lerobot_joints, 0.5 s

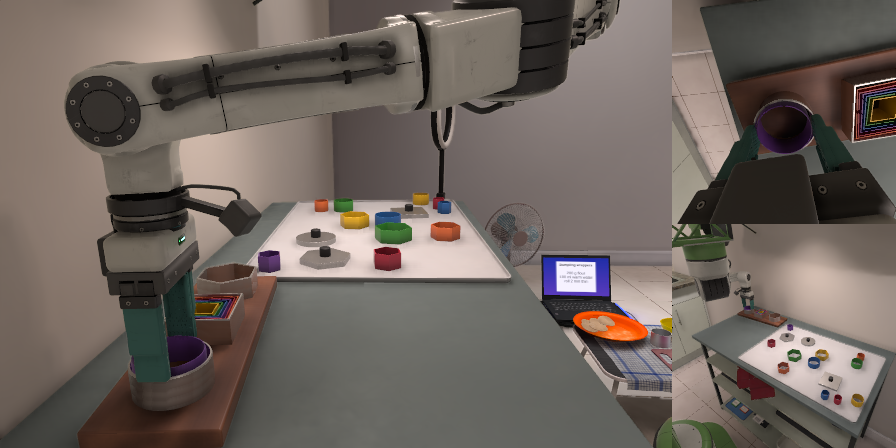R joints -80 75 88 53 -77 -83 11, 730 470 66, 0 0 -100, 28 -96 0, 67. Torso joints 435. Base. Camera 446 818 289, 29 -92 -25, -96 -29 -3
{"j1.pos": -80.3, "j2.pos": 75.2, "j3.pos": 88.2, "j4.pos": 52.5, "j5.pos": -77.2, "j6.pos": -82.5, "j7.pos": 11.1, "grip.pos": 71, "t1.pos": 434.7, "forward.pos": 0.0, "left.pos": 0.0, "turn_left.pos": 0.0}

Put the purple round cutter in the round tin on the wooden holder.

{"j1.pos": -80.2, "j2.pos": 75.1, "j3.pos": 88.2, "j4.pos": 52.4, "j5.pos": -77.1, "j6.pos": -82.5, "j7.pos": 11.1, "grip.pos": 87, "t1.pos": 434.7, "forward.pos": 0.0, "left.pos": -0.2, "turn_left.pos": 0.0}
